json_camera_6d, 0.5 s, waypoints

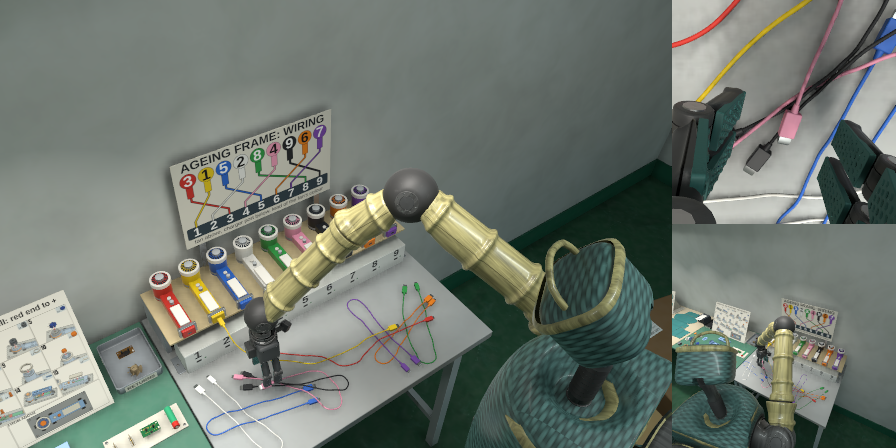R -186 388 1615, -2 73 68, 46 62 -64, 66. Camera 1464, 2 -73 -68
{"arm": {"position": [-0.186, 0.388, 1.615], "rotation": [0.890, -0.296, 0.347, 0.456, 0.618, -0.641], "gripper": 0.066}}

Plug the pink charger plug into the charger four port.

{"arm": {"position": [-0.185, 0.403, 1.627], "rotation": [0.890, -0.295, 0.347, 0.455, 0.620, -0.639], "gripper": 0.066}}
